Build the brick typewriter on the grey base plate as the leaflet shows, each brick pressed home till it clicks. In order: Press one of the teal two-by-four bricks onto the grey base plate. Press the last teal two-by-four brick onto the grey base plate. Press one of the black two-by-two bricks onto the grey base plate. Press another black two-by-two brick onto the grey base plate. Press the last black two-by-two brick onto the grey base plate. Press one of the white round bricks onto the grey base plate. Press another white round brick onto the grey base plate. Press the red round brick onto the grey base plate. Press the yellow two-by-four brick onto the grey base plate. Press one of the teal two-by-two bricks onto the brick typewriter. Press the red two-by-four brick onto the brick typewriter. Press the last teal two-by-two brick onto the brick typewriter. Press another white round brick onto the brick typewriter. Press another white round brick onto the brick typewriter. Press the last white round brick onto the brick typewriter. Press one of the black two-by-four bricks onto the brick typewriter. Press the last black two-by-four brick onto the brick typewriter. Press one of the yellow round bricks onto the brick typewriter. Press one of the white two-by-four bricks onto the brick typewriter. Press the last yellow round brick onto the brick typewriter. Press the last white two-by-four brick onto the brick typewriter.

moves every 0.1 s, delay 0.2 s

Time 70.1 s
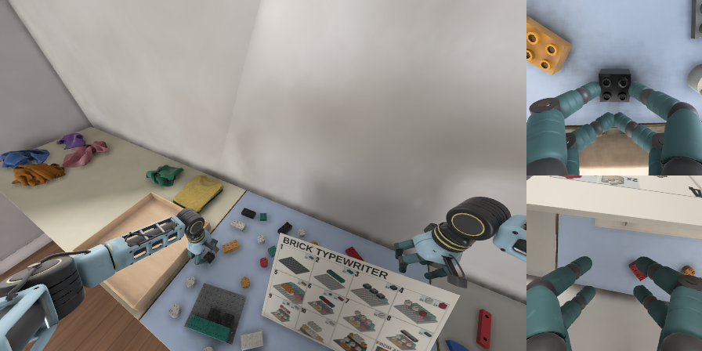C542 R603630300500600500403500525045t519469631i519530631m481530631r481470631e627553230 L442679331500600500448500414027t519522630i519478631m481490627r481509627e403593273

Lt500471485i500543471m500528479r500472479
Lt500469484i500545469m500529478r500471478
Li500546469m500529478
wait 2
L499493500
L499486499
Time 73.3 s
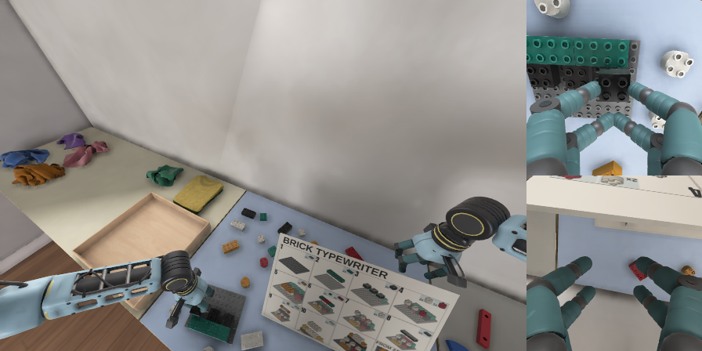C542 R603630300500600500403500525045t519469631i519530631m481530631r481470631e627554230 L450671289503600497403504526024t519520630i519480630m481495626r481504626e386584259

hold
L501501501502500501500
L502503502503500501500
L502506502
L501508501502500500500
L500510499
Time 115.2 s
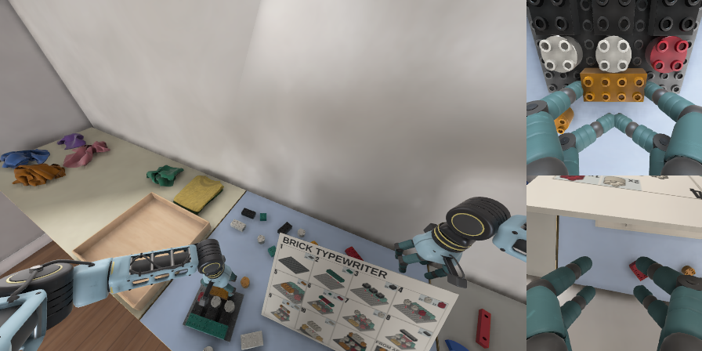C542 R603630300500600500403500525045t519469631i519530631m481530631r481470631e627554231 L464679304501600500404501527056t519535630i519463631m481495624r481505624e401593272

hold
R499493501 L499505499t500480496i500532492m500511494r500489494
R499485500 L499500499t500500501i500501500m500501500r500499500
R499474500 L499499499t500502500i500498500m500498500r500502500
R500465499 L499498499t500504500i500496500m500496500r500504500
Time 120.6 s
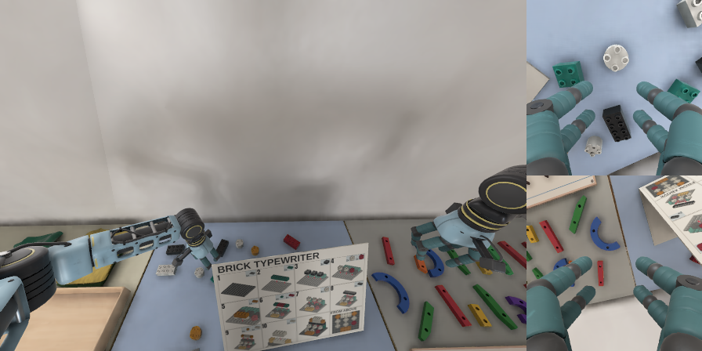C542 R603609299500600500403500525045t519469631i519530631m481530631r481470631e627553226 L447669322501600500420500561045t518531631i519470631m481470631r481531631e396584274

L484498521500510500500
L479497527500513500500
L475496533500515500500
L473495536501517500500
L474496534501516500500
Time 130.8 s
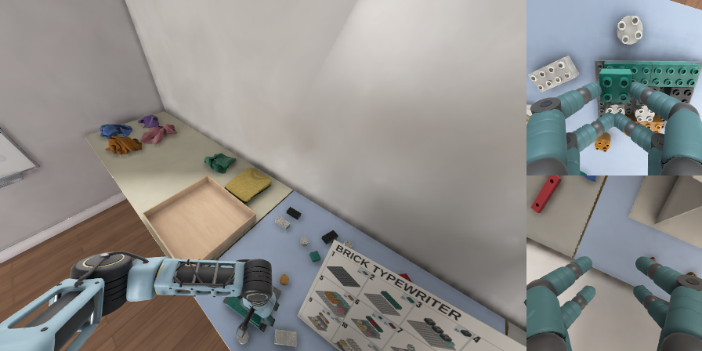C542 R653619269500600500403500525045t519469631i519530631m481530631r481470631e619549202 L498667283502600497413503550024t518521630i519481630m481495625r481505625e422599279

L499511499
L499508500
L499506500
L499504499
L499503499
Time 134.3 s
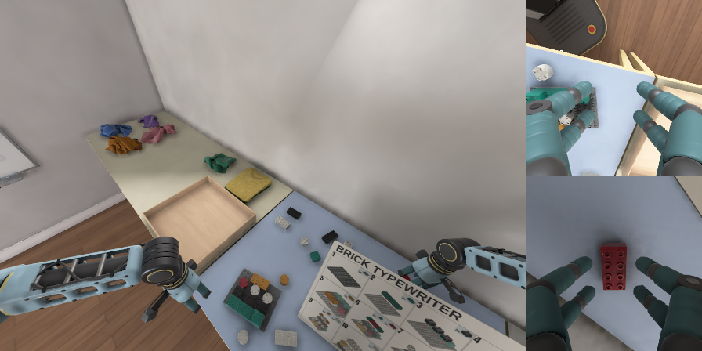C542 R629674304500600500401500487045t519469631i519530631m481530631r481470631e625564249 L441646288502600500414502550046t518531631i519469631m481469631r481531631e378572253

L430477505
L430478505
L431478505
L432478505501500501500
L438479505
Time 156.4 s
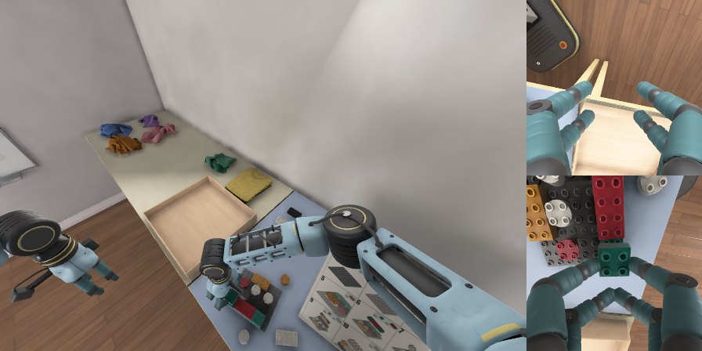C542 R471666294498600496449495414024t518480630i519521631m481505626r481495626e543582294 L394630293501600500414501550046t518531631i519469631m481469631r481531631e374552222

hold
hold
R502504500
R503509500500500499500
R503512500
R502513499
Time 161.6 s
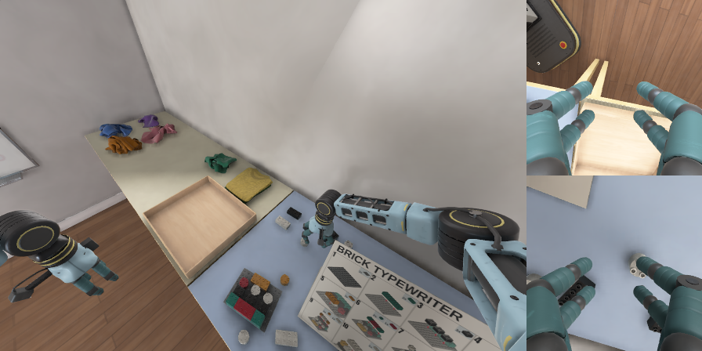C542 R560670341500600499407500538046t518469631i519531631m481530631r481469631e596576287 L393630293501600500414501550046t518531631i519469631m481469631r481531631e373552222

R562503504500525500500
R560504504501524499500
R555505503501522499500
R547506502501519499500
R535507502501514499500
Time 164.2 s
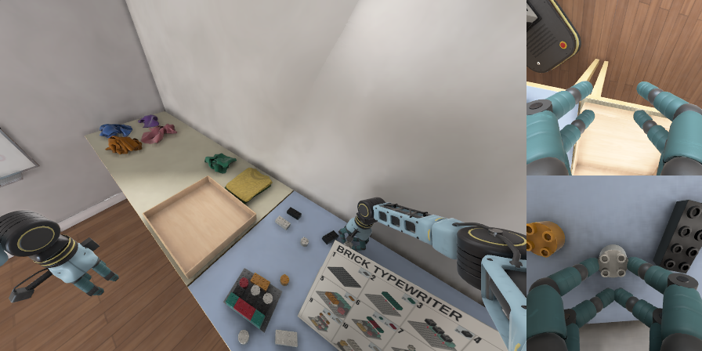C542 R592680344500600500434500575027t518477630i519520631m481509627r481491627e600580282 L393630293501600500414500550046t518531631i519469631m481469631r481531631e373552222

Rt500529486i500459473m500472480r500528480
Rt500530485i500458471m500472478r500528479
Rt501532484i500456469m500470477r500529477
hold
hold
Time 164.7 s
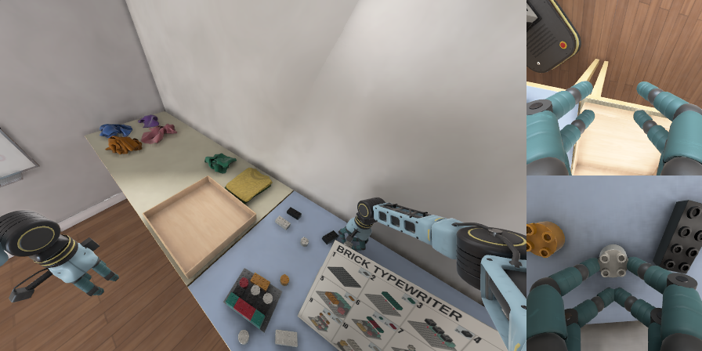C542 R592680344500600500434500575024t518479630i519519630m481505626r481495626e600580282 L393630293501600500414500550046t518531631i519469631m481469631r481531631e373552222

R501492499
R499485499
R493479498500498500500
R483477496500497500500
R468478492500496500500
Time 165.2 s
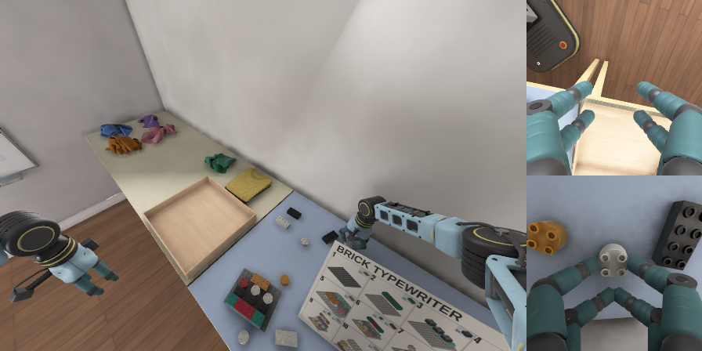C542 R591676344500600500433500575024t519479630i519519630m481504626r481495626e602578281 L393630293501600500414500550046t518531631i519469631m481469631r481531631e373552222

R454480489500495500500
R442482487500494500500
R436483486500493500500e493493509
R432484484500493501500e489494512
R431486483500493501500e485496514
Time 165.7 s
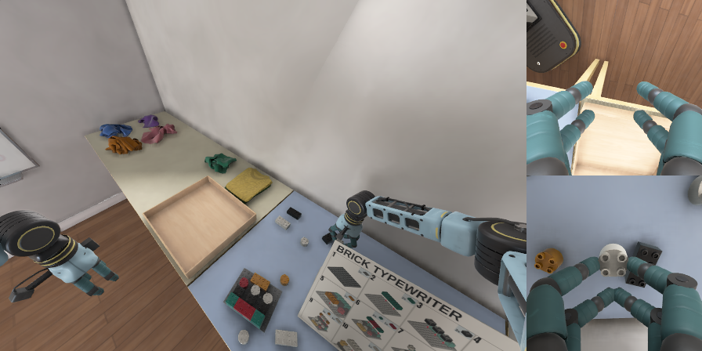C542 R570668340501600501427500569024t519479630i519519630m481504626r481495626e604574281 L393630293501600500414500550046t518531631i519469631m481469631r481531631e373552222

R432489480500493501500e482499515
R432492478500493501500
R433495475500493501500
R433498473500493501500
R433500472500493501500
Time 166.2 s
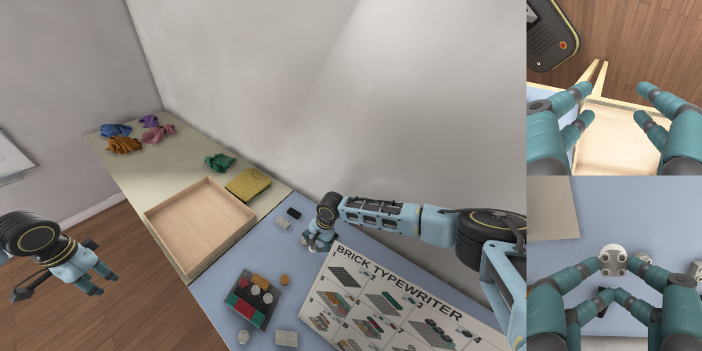C542 R545664333500600501422499562024t519479630i519519630m481504626r481495626e597574287 L393630293501600500414500550046t518531631i519469631m481469631r481531631e373552222

R434501471500493501500i501455468e464509516
R435502471500493500500e460508516
R435502470500493500500
R435503470500494501500
R435502469500495501500i501455468
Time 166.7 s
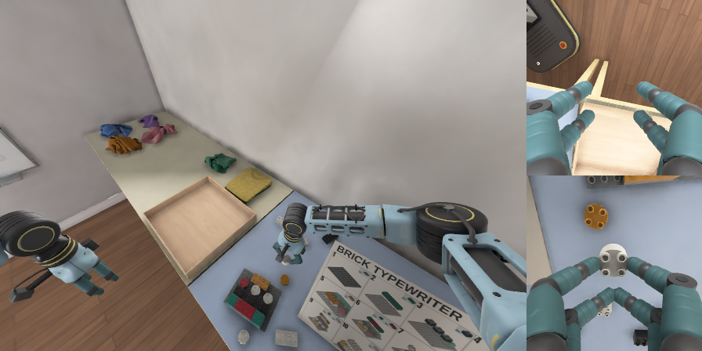C542 R518665321500600501416500554024t519479630i519519630m481504626r481495626e582578294 L393630293501600500414500550046t518531631i519469631m481469631r481531631e373552222

R436503468i501455468
R438502467t499531485i501455468e450511503
R445502468i501455468e454509500
R454502471i502455468
R465502477i502455468
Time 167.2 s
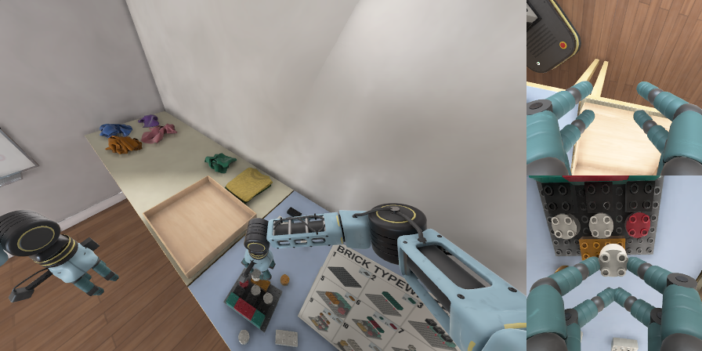C542 R490666308500600501414500550024t518479630i519519630m481504626r481495626e563582296 L394630293501600500414500550046t518531631i519469631m481469631r481531631e373552222

R476501483i502455468
R486500489i502455468
Ri502455468
Ri502455468
Ri502455468
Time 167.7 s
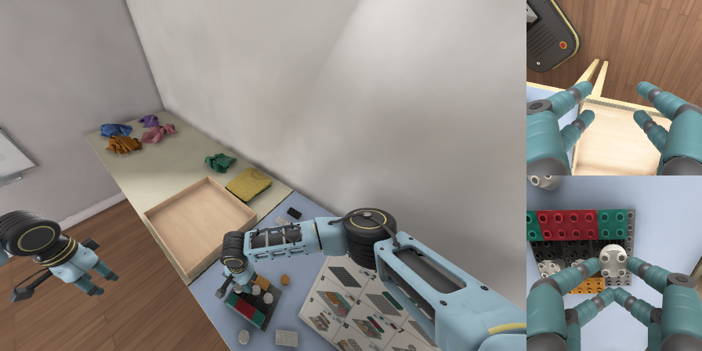C542 R482666302500600501414499550024t518479630i519519630m481504626r481495626e554585295 L394630293501600500414501550046t518531631i519469631m481469631r481531631e373552222

Ri502455468
Ri502455468
Ri502455468
Ri502455468
R502500500i502455468
Ri502455468
Ri502455468
Ri502455468
R501499499i502455468
Ri502455468
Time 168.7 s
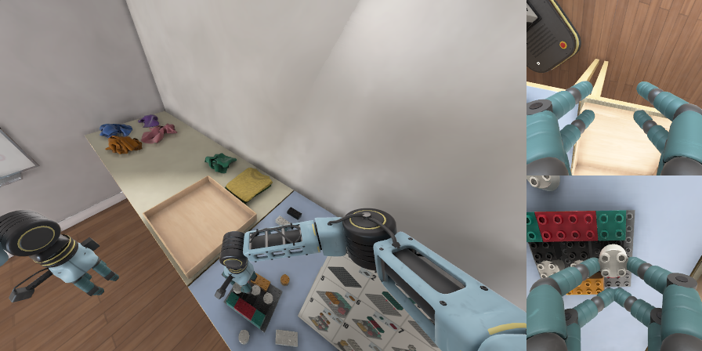C542 R482666303499600501414499550024t518479630i519519630m481504626r481495626e554585295 L394630293501600500414501550046t518531631i519469631m481469631r481531631e373552222

Ri502455468
R501502499i501455468
R502506499500500501500i501455468
R502510498500500502500i501455468
R502512498i501455468
R501511498i501455468
R500509498i501455468
R500507498i501455468
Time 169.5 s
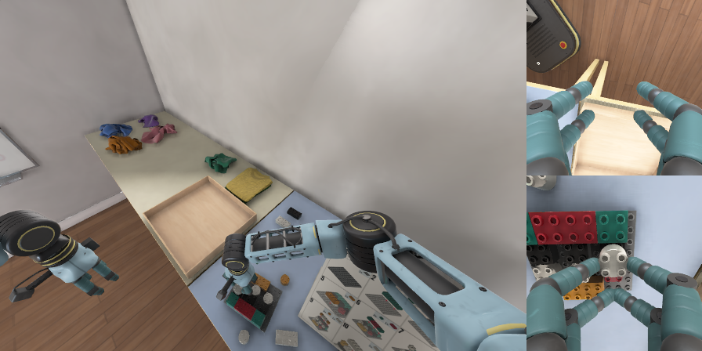C542 R482670302498600501414498550024t518479630i519519630m481504626r481495626e554587294 L394630293501600500414501550046t518531631i519469631m481469631r481531631e373552222

R500506498i501455468
Ri501455467
Ri501455467
Ri501455467
Ri501455467
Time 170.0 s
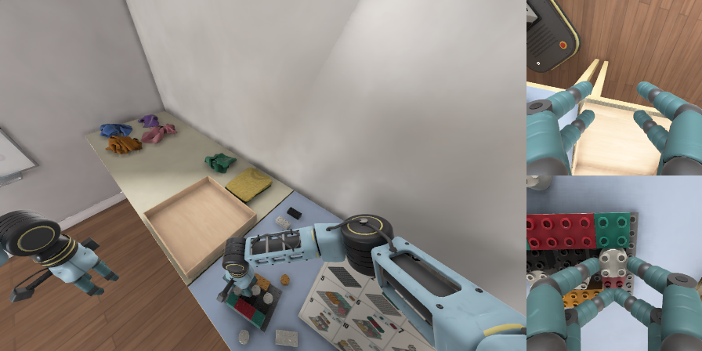C542 R482672302498600501414498550024t518479630i519519630m481504626r481495626e554588293 L394630293501600500414501550046t518531631i519469631m481469631r481531631e373552222

Ri501455467
Ri501455467
R501501499i501455467
R501503499i501455467
R501506499i501455467
R501509499i501455467
R501510499i501455467
R501508499i501455467
Ri501455468
Rt501531484i500456470
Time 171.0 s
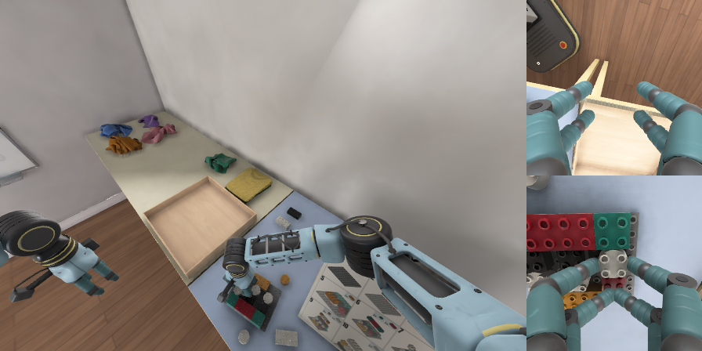C542 R482674302497600500414498550024t518479630i519519630m481504626r481495626e553589293 L394630293501600500414500550046t518531631i519469631m481469631r481531631e373552223

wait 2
R501503499t500517494i500474488m500484490r500516490
R501499499t499500500i500499500m500499500r500499500
R501497499t499498500i500502500m500502500r500498500
R501495499t500499500i500501500m500501500r500499500
R501487499t500498500i500502500m500502500r500499500
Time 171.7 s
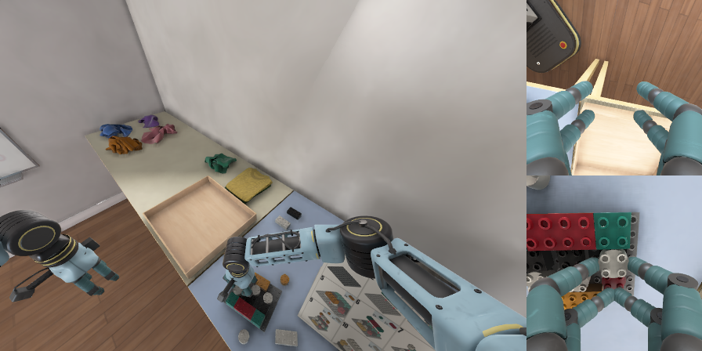C542 R482673302497600500414498550028t518477630i519521631m481506627r481493627e554588293 L394630293501600500414501550046t518531631i519469631m481469631r481531631e373552222

R502479500t500495500i500505500m500508501r500492501e504489506
R509475504500501500500t500489501i500510500m500519503r500482503e510485508
R518477511500502500500t500492501i500508500m500520503r500481503
R531485520500503499500t501497501m500517503r500484503
R542493529500504499500m500510502r500490502
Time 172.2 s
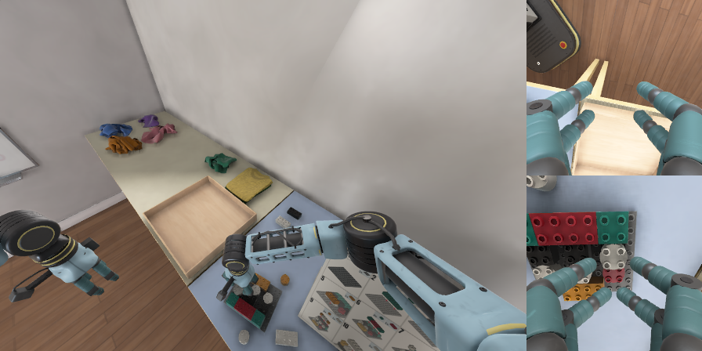C542 R484666303498600501414498551045t518468630i519529631m481520629r481480629e557584295 L394630293501600500414501550046t518531631i519469631m481469631r481531631e373552222

R551499535499505499500m500506501
R557501539499505500500r500497501
R559502540500506500500e538491498
R560502540500506499500
R560502541500506499500r500499500
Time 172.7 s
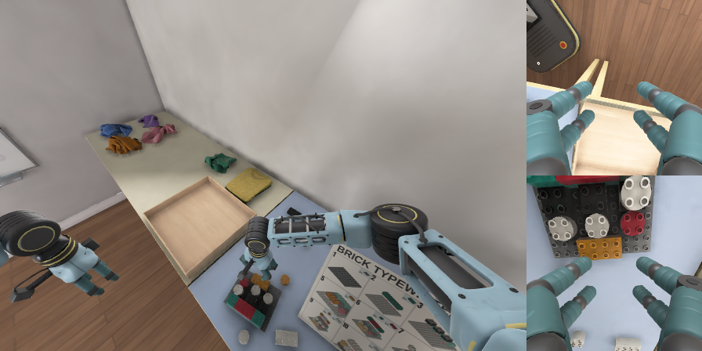C542 R504665317498600500417498556046t519469631i519531631m481530631r481470631e572581295 L394630293501600500414501550046t518531631i519469631m481469631r481531631e373552222

R560502541500505499500
R560502541500505499500
R560502541501505499500
R560502540501506499500e516496495
R557503538501506499500e510497497
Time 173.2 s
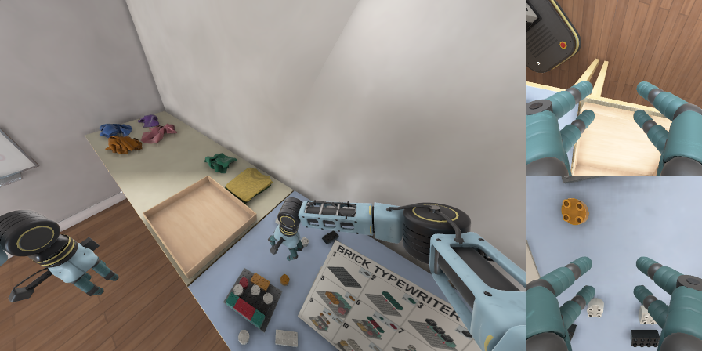C542 R527666334499600500422499563046t519469631i519531631m481531631r481469631e584578293 L394630293501600500414501550046t518531631i519469631m481469631r481531631e373552222

R548508532500505500500e503501498
R538515525500504500500e496506499
R525519516
R514519509501502499500
R506513503
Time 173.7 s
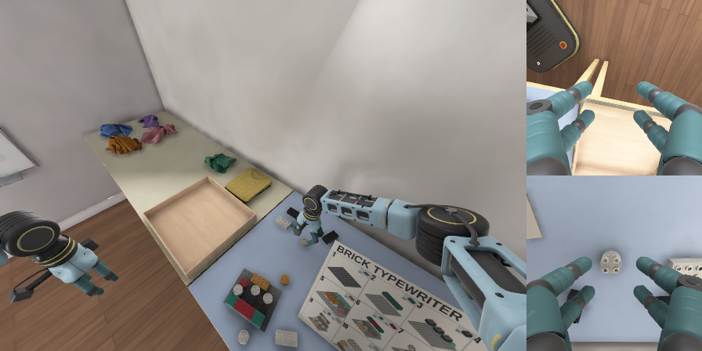C542 R546670347499600499426500568046t519469631i519531631m481531631r481469631e585579292 L393630292501600500414500550046t518531631i519469631m481469631r481531631e373552222

R502507500
hold
hold
hold
hold
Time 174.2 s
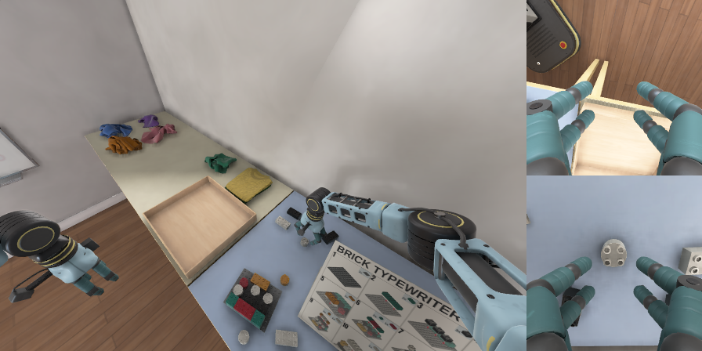C542 R547674348500600500427500568046t519469631i519531631m481531631r481469631e584581292 L393630292501600500414501550046t518531631i519469631m481469631r481531631e373552222

hold
R500506499
R500512499t500504500i500496500m500496500r500504500
R500515499t500508499i500489498m500488498r500512498
R501513499t500503500i500496500m500497500r500504500
R501508499t500510498i500485497m500485497r500515496
Rt500498501i500503501m500503501r500497501
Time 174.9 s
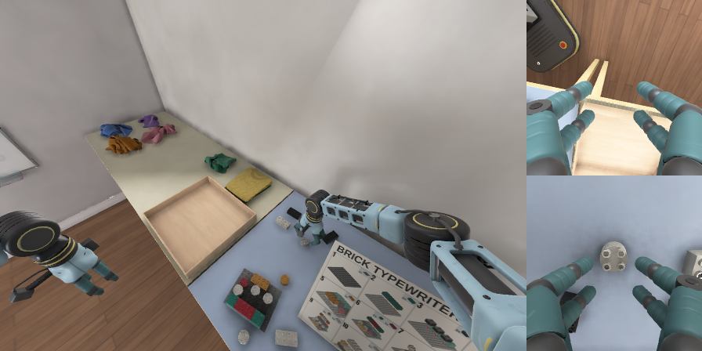C542 R547677348500600500427500568036t519474631i519526630m481525630r481475631e581584291 L393630293501600500414501550046t518531631i519469631m481469631r481531631e373552222

R501501499
Rt500498501i500503502m500499502r500501502
Rt500512497i500483495m500483495r500517495
R500500499t500525490i500464484m500464483r500536483
Rt500504500i500496500m500499500r500501500
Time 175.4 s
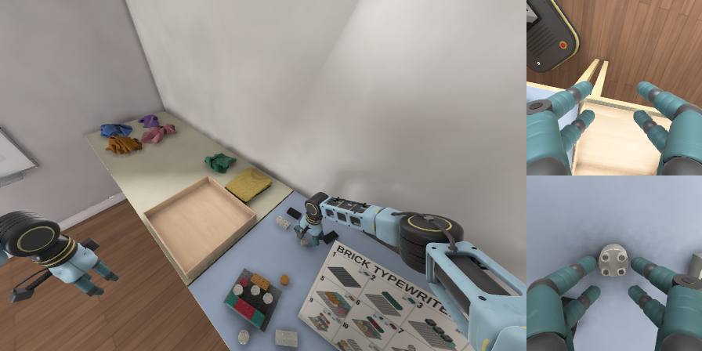C542 R547679348500600500427500568031t519476631i519523631m481520631r481480631e581584291 L393630293501600500414501550046t518531631i519469631m481469631r481531631e373552222

Rt500509498i500486496m500495499r500505499
R501500499t500519493i500471486m500485492r500515492
Rt500528486i500459475m500470479r500530479
Rt499530485i500457472m500471478r500529478
Rt499531484i500455470m500470477r500530477
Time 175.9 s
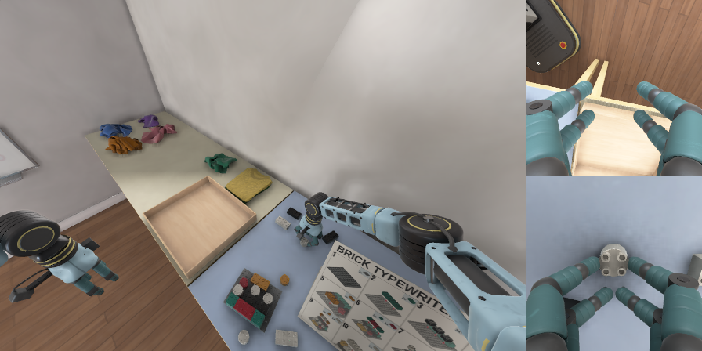C542 R547679348500600500427500568025t519479630i519520630m481505626r481495626e581584291 L393630293501600500414501550046t518531631i519469631m481469631r481531631e373552222

Ri500455469
hold
hold
R501492499
R500484499
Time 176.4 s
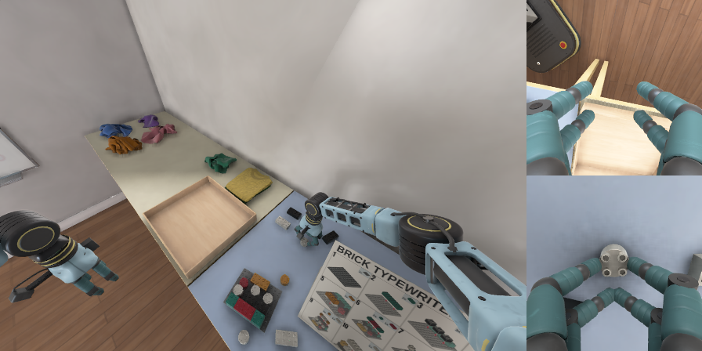C542 R547679348500600500427500568024t518480630i519520630m481505626r481495626e581584291 L393630293501600500414501550046t518531631i519469631m481469631r481531631e373552222

R498472497500499500500
R494466492500498501500 L501499499
R485468483500497501500
R474475473500496501500e512486501
R463484463499496500500
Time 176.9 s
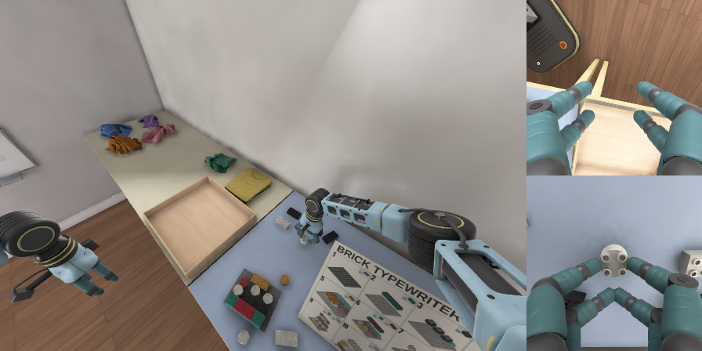C542 R545670346500600501426499567024t518480630i519520630m481505626r481495626e586579291 L393630292501600500414501550046t518531631i519469631m481469631r481531631e373552222

R456489456499495500500
R451492451499495501500
R449493450500495501500
R448493449500495501500
R449493449500494501500e480503507
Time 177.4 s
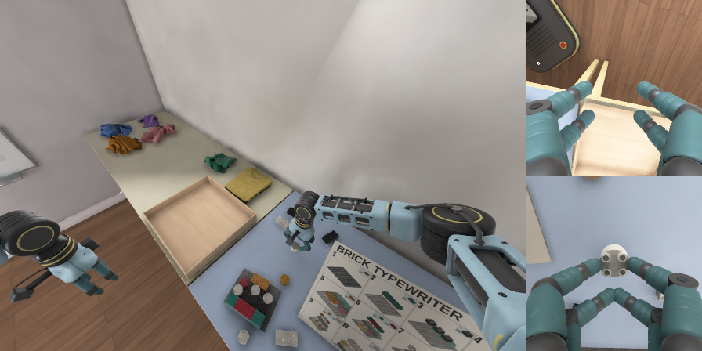C542 R530664332499600501422499563024t518480630i519520630m481505626r481495626e587577292 L393630293501600500414501550046t518531631i519469631m481469631r481531631e373552222

R448493449499494501500e475504508
R449493449499494501500e471505508
R450494450499495501500t501530485i499455469e468507507
R452494452500495501500i499455469
R459499458500496501500i499455469
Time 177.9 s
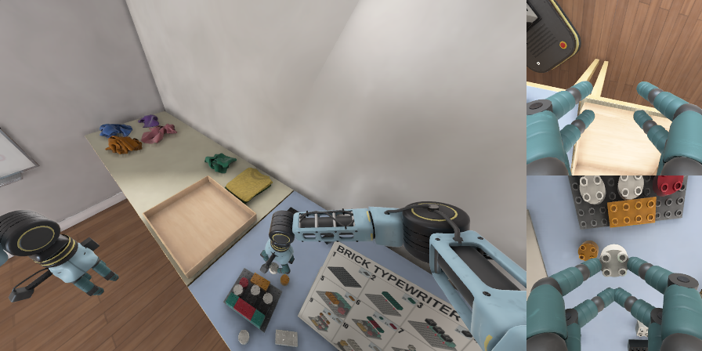C542 R506662309499600500417499556024t518480630i519520630m481505626r481495626e577579295 L394630293501600500414501550046t518531631i519469631m481469631r481531631e373552222

R467505466500496501500i499455469
R479512478500497501500i499455469
R488516487i499455469
R496512494i499455468
Ri499455468
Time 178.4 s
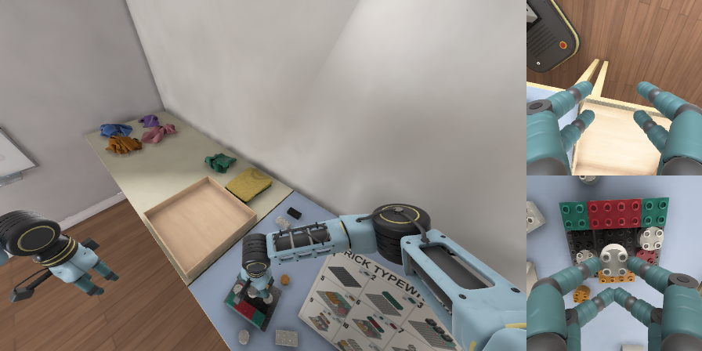C542 R494663297498600501414498552024t519480630i519520630m481505626r481495626e567583295 L394630293501600500414501550046t518531631i519469631m481469631r481531631e373552222

R501502499i499455468
Ri499455468
Ri499455468
Ri499455468
R500502499500499500500i499455468
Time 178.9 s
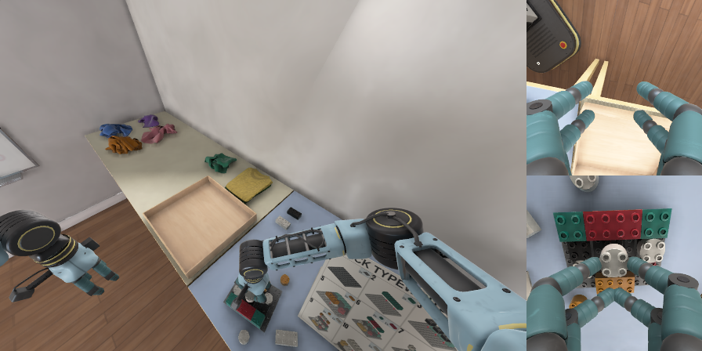C542 R493666296498600500414498551024t519480630i519520630m481505626r481495626e566584295 L394630293501600500414501550046t518531631i519469631m481469631r481531631e373552222

R500506499501497500500i499455468
R500510499i499455468
R500513499501497500500i499455468
R500512499i499454468
R500510498i499454468
R500507498i499454468
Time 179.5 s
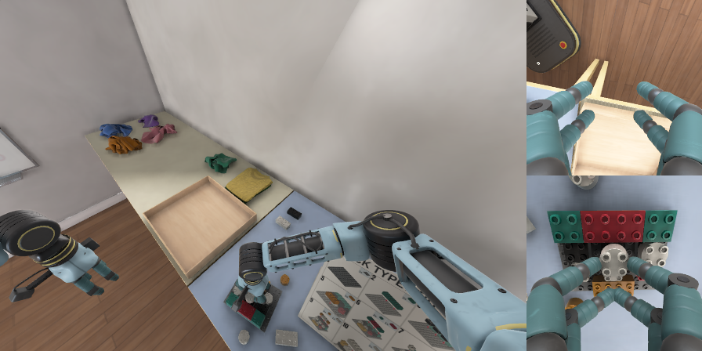C542 R492670296498600501413498548024t519480630i519520630m481505626r481495626e565586294 L394630293501600500414501550046t518531631i519469631m481469631r481531631e373552222

R501506498i499455468
Ri499455468
R501502499i499455468
Ri499454468
Ri499454468
